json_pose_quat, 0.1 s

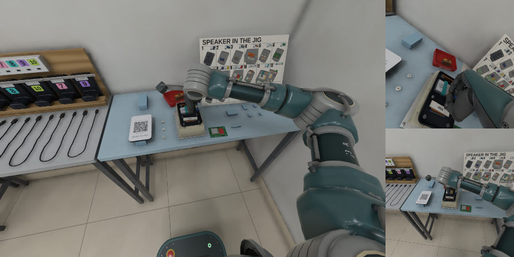R 570 -81 87, 0 1 -100, 100 -7 0, 0, tips 18 39 106, 19 56 107, 7 44 71, -9 40 62, -21 39 58. Base. Camera 130 -16 497, 63 -11 -77, -18 -98 0
{"arm": {"position": [0.570, -0.081, 0.087], "rotation": [0.005, -0.732, -0.681, -0.003], "gripper": 0.000, "thumb": [0.018, 0.039, 0.106], "index": [0.019, 0.056, 0.107], "middle": [0.007, 0.044, 0.071], "ring": [-0.009, 0.040, 0.062], "little": [-0.021, 0.039, 0.058]}, "base": [0.000, 0.000, 0.000]}

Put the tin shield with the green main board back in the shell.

{"arm": {"position": [0.542, -0.095, 0.087], "rotation": [0.010, -0.738, -0.674, 0.005], "thumb": [0.018, 0.035, 0.107], "index": [0.018, 0.058, 0.108], "middle": [0.006, 0.044, 0.073], "ring": [-0.010, 0.040, 0.064], "little": [-0.021, 0.039, 0.059]}}
